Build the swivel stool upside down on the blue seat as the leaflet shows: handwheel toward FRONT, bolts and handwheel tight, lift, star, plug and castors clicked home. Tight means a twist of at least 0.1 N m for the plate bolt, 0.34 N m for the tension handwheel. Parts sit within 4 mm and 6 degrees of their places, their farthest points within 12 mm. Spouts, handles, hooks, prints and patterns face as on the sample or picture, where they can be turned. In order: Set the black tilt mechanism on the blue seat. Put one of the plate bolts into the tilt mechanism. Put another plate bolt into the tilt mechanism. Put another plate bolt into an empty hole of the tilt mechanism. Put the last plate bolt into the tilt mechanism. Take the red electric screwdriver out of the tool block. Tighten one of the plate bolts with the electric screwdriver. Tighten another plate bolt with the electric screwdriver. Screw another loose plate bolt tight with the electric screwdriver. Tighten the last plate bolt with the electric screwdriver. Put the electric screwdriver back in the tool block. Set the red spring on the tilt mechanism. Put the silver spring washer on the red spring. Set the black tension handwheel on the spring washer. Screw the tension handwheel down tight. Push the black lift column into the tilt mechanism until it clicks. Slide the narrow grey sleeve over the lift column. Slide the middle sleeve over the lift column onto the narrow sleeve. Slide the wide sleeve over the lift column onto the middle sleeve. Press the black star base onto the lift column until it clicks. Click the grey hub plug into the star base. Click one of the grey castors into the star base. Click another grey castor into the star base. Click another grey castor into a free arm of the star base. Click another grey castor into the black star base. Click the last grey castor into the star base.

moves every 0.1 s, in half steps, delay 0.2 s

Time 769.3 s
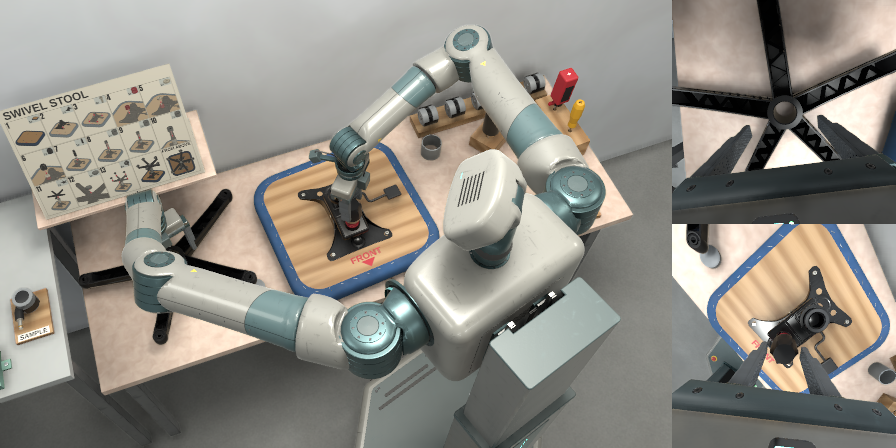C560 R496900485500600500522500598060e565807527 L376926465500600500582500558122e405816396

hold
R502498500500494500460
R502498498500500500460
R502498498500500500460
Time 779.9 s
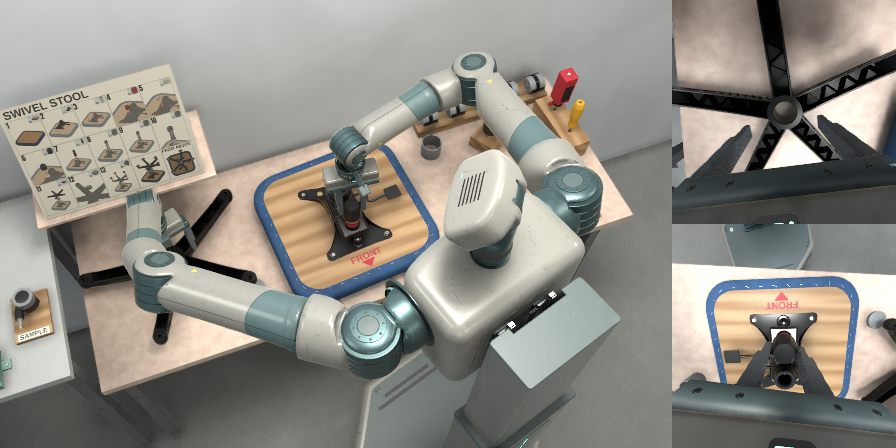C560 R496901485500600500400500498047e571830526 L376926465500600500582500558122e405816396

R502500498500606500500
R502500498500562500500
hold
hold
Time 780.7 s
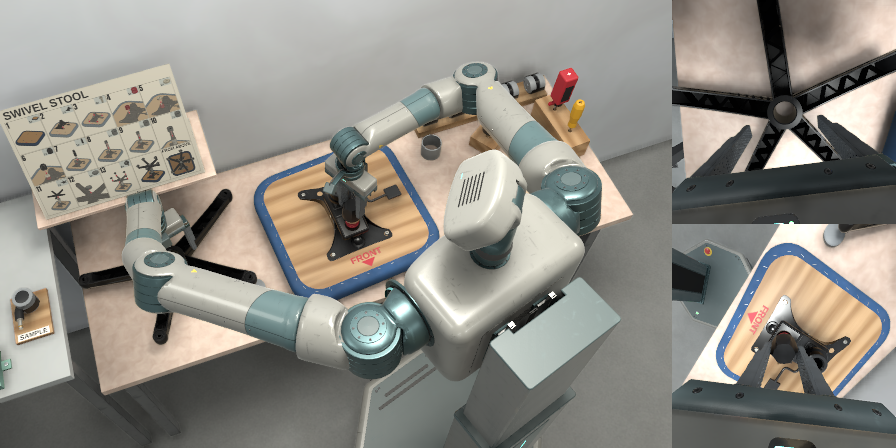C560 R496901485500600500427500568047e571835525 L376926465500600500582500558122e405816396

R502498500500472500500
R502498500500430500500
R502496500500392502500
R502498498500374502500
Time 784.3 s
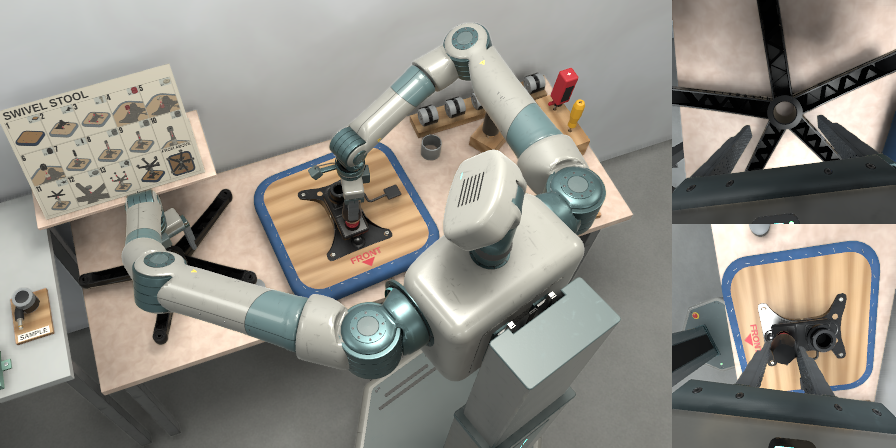C560 R496901485500600500487500599048e565807527 L376926465500600500582500558122e405816396

R502498498500528500490
R502498498500572500500e500504500
R502498498500608500500
R504498499502626500500
R504498499500632500500
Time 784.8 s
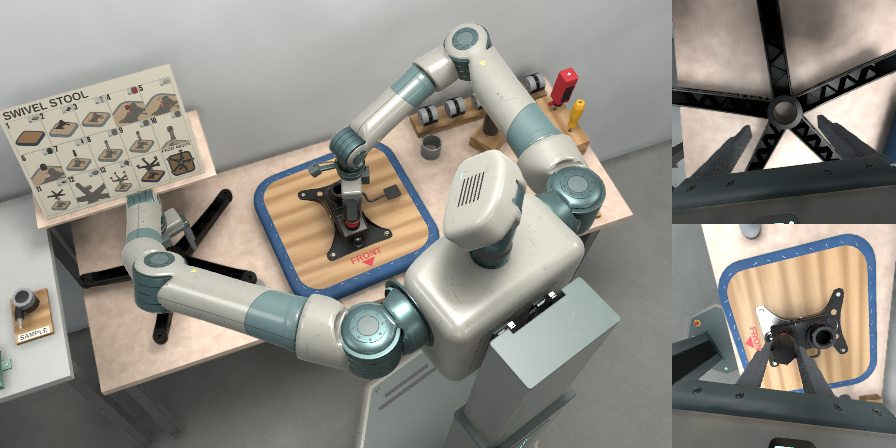C560 R496901485500600500511500599048e565807527 L376926465500600500582500558122e405816396

R504498499500634500500
R504498499500634500500
R502500498500632500500
R502500498500632500500e500520498
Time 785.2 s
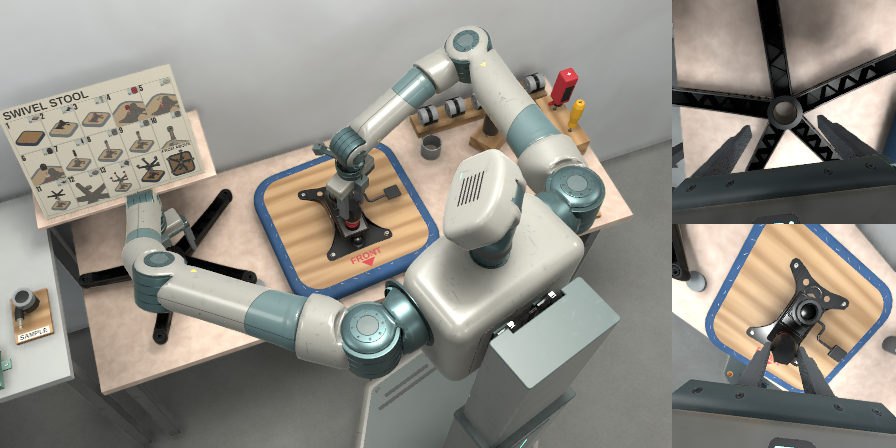C560 R496901485500600500584500554048e566811528 L376926465500600500582500558122e405816396

R502500498500632500500
R502500498500634500500
R502500498500634500500
R502500498500634500500e502520498
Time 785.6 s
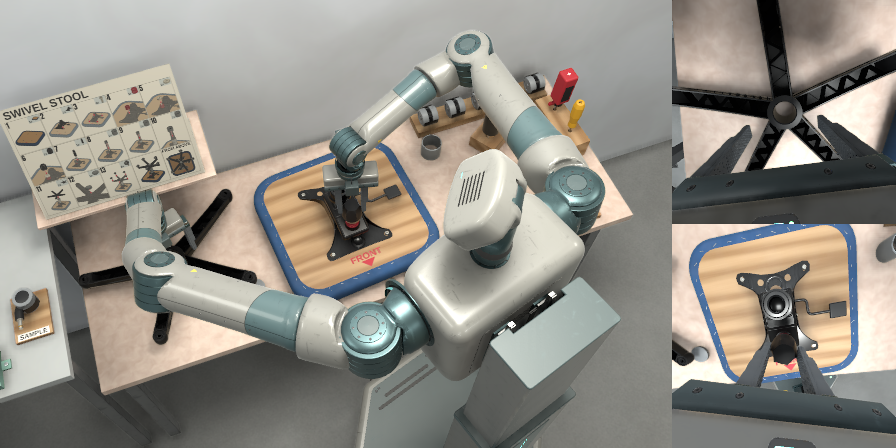C560 R496901485500600500599500488048e567814527 L376926465500600500582500558122e405816396

R502500498500634500500
R502500498500634500500
R502500498500632500500
R502500498500632500500
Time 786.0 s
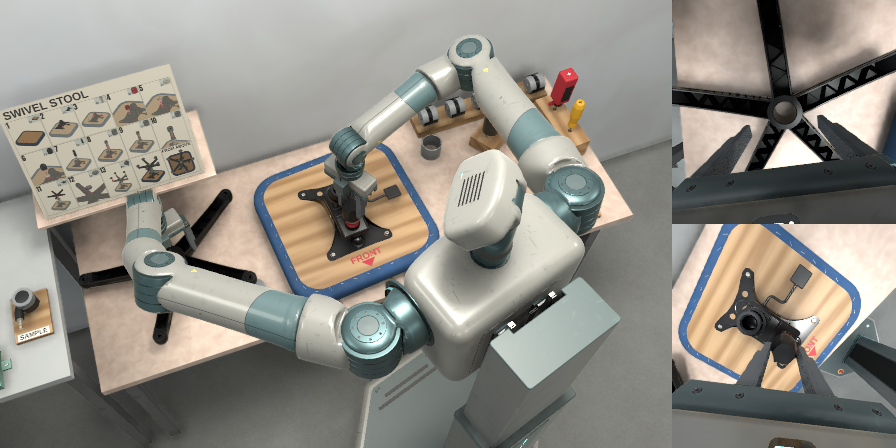C560 R496901485500600500560500420048e568818527 L376926465500600500582500558122e405816396

R502500498500632500500e506522499
R502500498500634500500
R502500498500634500500
R502500498500634500500
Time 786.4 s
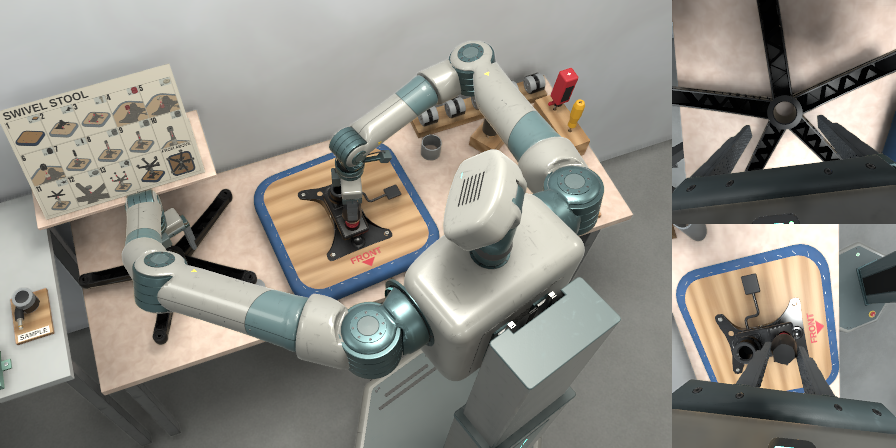C560 R496901485500600500485500401048e569822527 L376926465500600500582500558122e405816396

R502500498500634500500
R502500498500634500500e507524497
R502500498500632500500
R502500498500632500500
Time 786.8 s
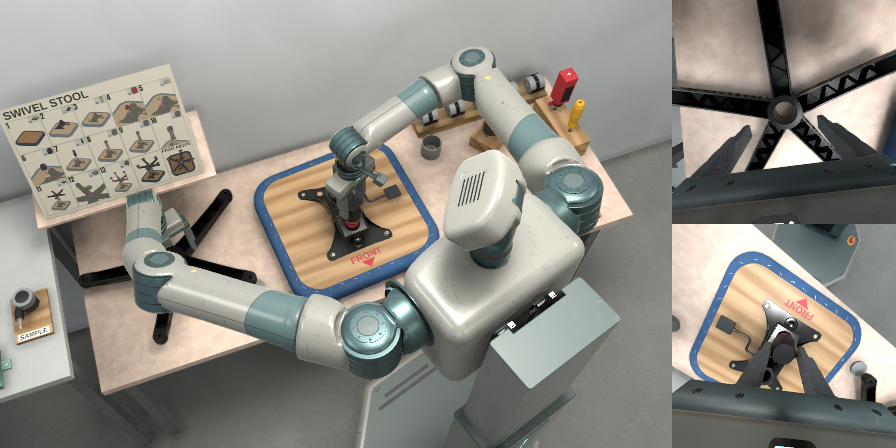C560 R496901485500600500418500442048e570827526 L376926465500600500582500558122e405816396

R502500498500632500500
R502500500500634500500
R502500500500634500500
R502500500500606500500
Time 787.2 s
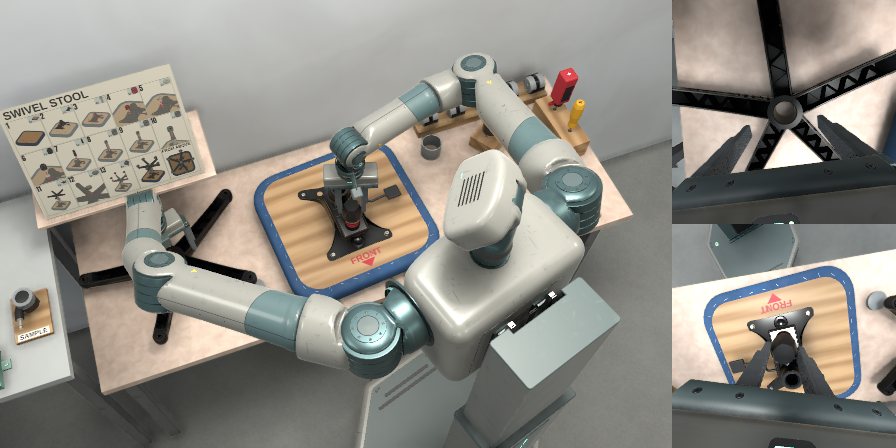C560 R496901485500600500402500518048e571832525 L376926465500600500582500558122e405816396

R502500500500562500500
hold
hold
hold
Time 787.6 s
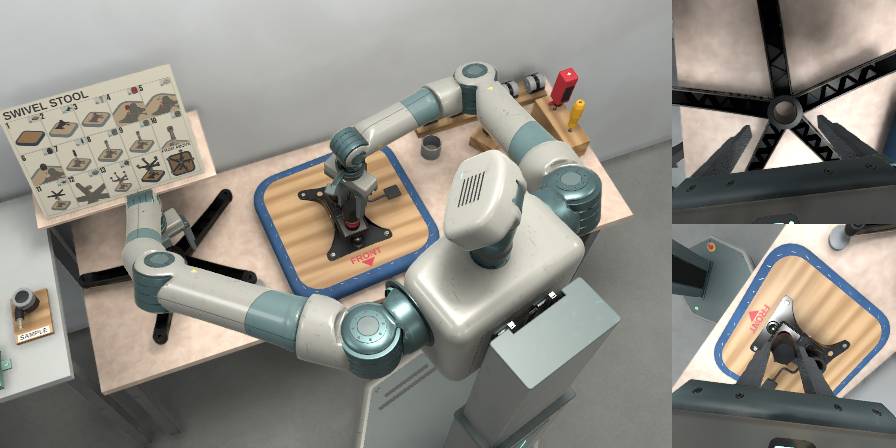C560 R496901485500600500426500568048e571835524 L376926465500600500582500558122e405816396

R502500498500502500512
hold
R502498498500500500500
R504498501500470500500
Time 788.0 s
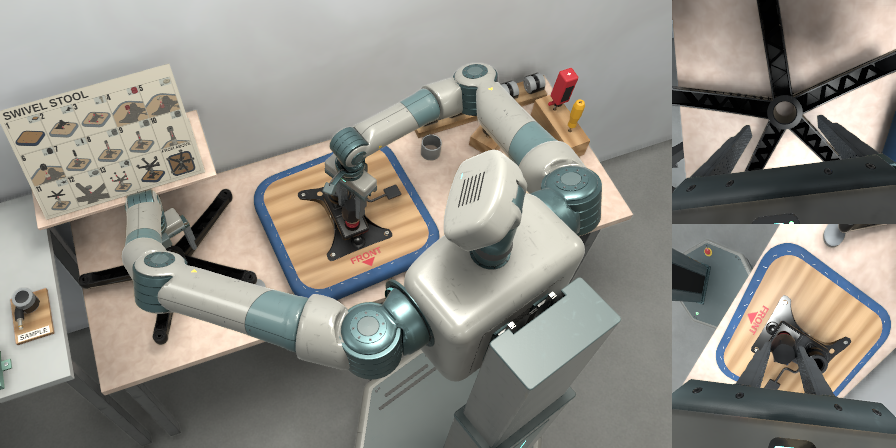C560 R496902485500600500427500569060e571836524 L376926465500600500582500558122e405816396

R504496501500426502500e495476505
R504498501500388502500
R502498498500368502500
R502498498500364500500
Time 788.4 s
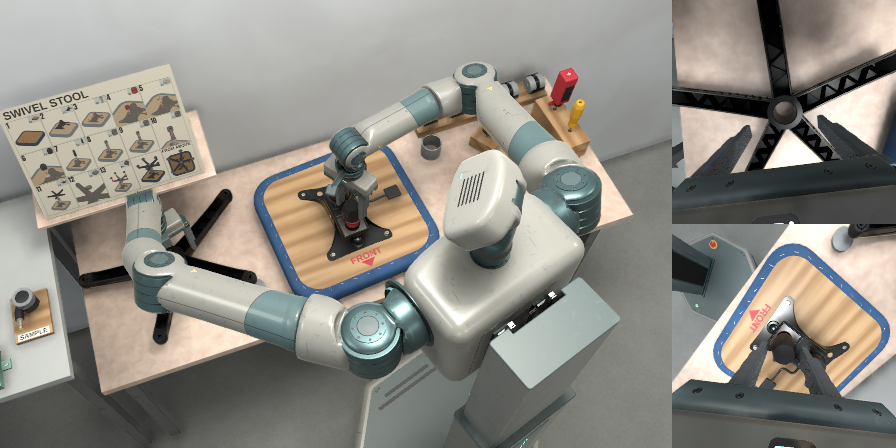C560 R496902485500600500413500549060e571832525 L376926465500600500582500558122e405816396

R502498498500362500500
R502498500500362500500e489466505
R502498500500362500500
R502498498500362500500
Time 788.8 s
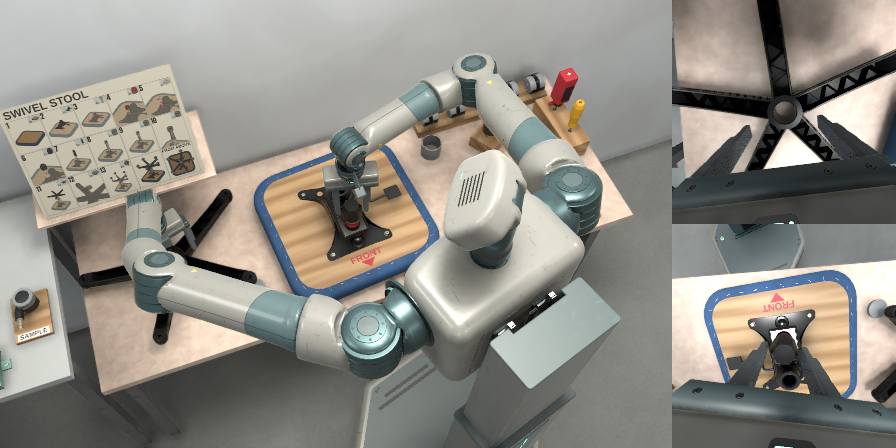C560 R496902485500600499405500470060e570827526 L376926465500600500582500558122e405816396

R504498499500362500500
R502498498500362502500
R504498501500360502500
R502498498498360500500e493474503
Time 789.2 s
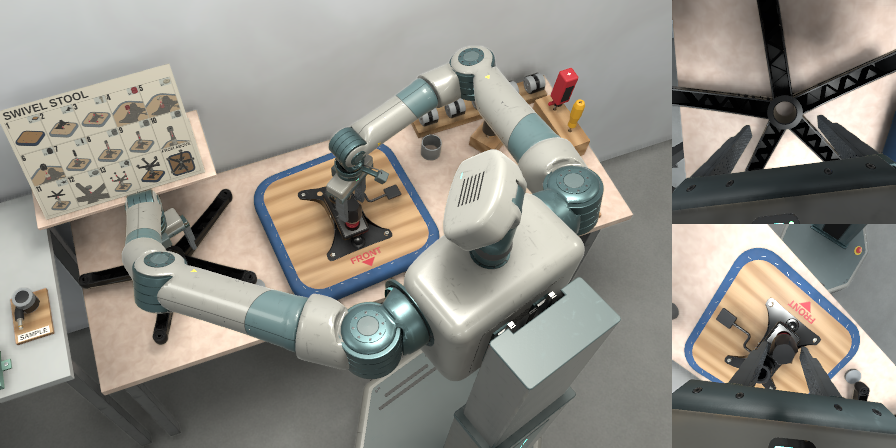C560 R496902485501600500458500409060e569822527 L376926465500600500582500558122e405816396

R504498501500362500500
R502498500500362500500
R502498498500362500500
R502498498500362500500
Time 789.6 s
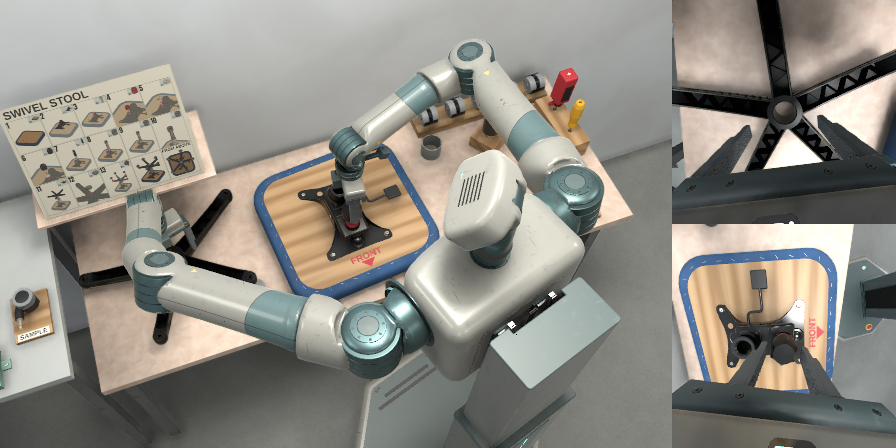C560 R496902485500600500539500408060e568818527 L376926465500600500582500558122e405816396

R502498498500362500500e488476498
R504498501500362500500
R502496500500362500500
R504498499500362500500
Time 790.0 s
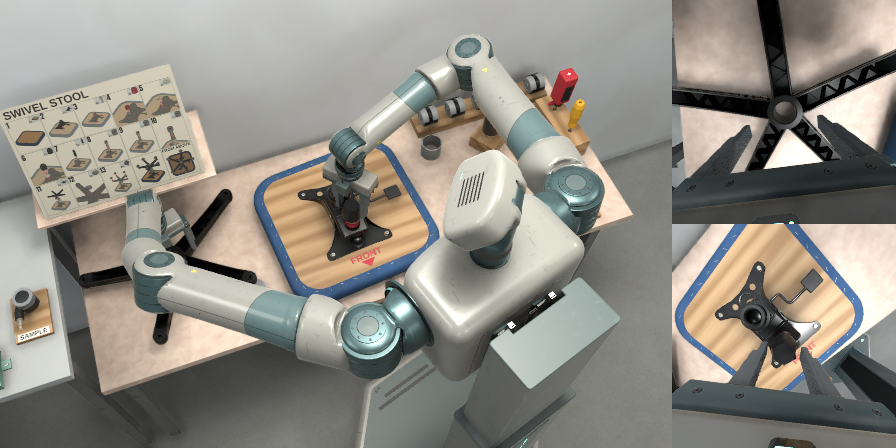C560 R496902485500600500594500467060e566814527 L376926465500600500582500558122e405816396

R502498500500362500500
R502498500500362500500
R502498500500362500500e494482499
R502498498500362500500
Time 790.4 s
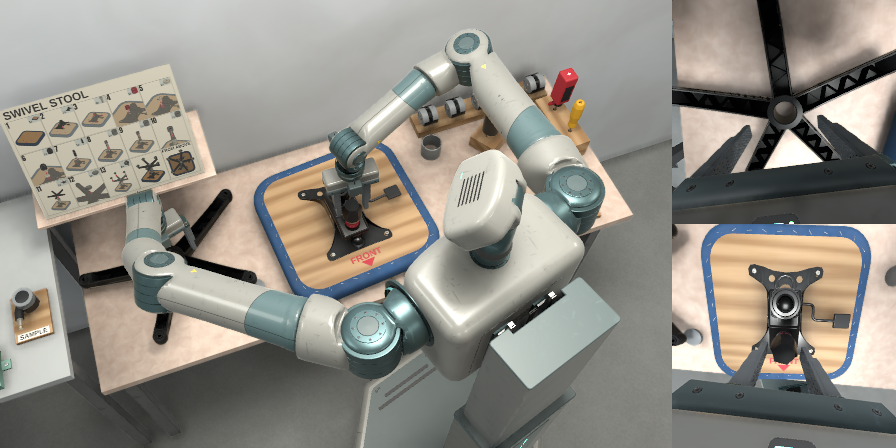C560 R496901485500600501588500547060e566811527 L376926465500600500582500558122e405816396

R502498498500360500500
R502498498500360500500
R502498500500362500500e494480499
R504500501500392500500
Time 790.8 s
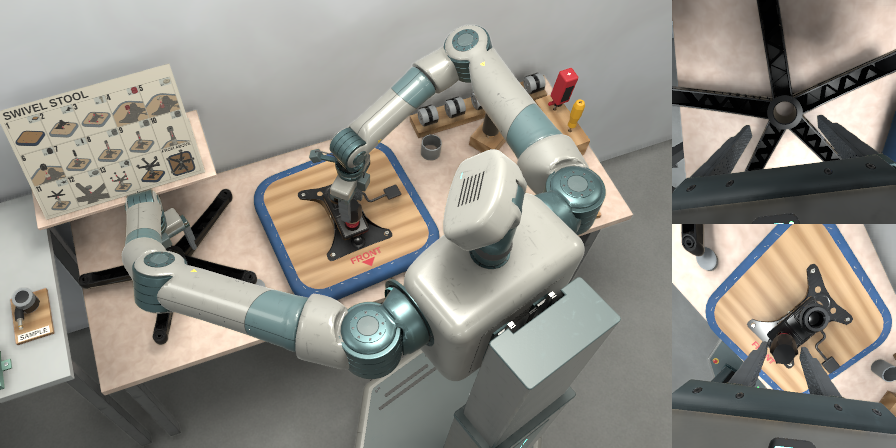C560 R496901485500600500524500597060e565808527 L376926465500600500582500558122e405816396

R502498500500436500500
hold
R502498498500492500460
R504500499500498500460
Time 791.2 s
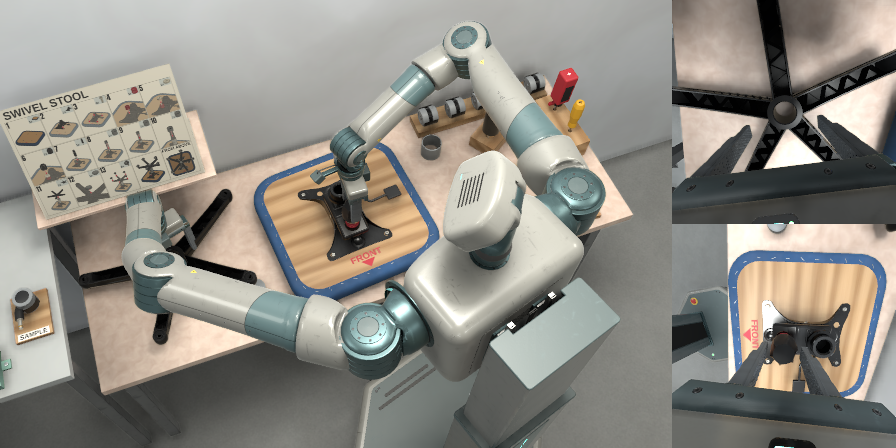C560 R496901485500600500467500594060e564805527 L376926465500600500582500558122e405816396

R504500499500500500460
R504500501500502500490
R504500501500502500490
R504500501500528500490
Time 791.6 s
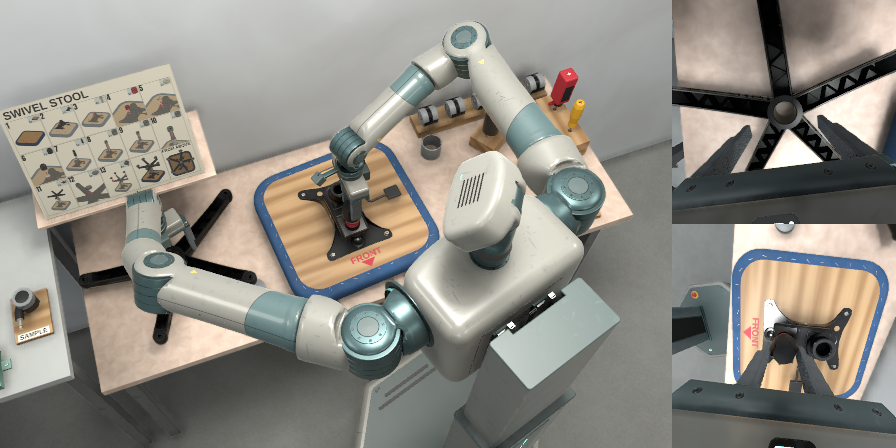C560 R496901485500600500465500594047e564805527 L376926465500600500582500558122e405816396

R504500501502570500500
R504500501502608500500
R504500499502628500500
R504500499502634500500
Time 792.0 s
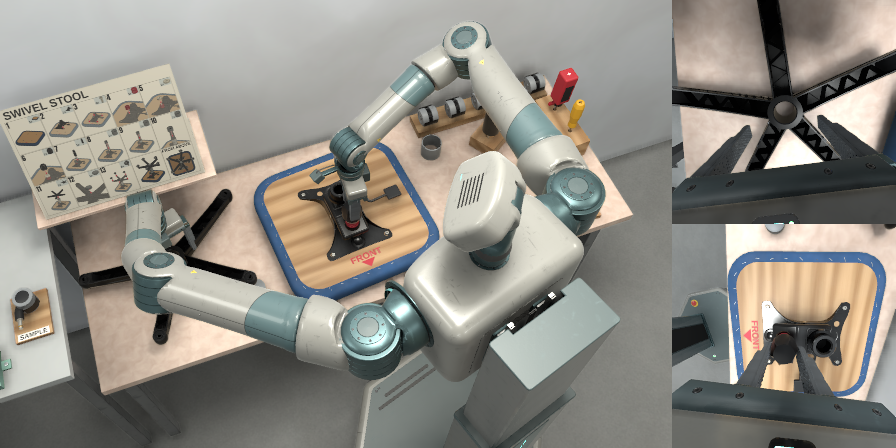C560 R496901485500600500488500599047e565807527 L376926465500600500582500558122e405816396

R504500499500634500500e498516498
R504500499500634500500
R504500499500634500500
R504500499500634500500
